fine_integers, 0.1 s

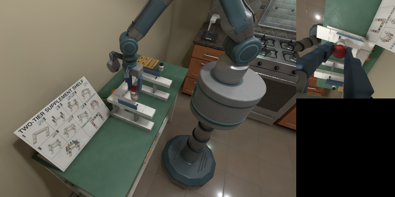R 461 300 286, 0 -2 -100, 100 3 0, 34. Base. Camera 124 814 844, 29 -63 -72, -89 -45 4
46057,30015,28597,21730,22495,-127,3379,0,0,0

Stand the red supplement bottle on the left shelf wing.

45783,30389,25889,21770,22572,-110,2394,-1,-19,0
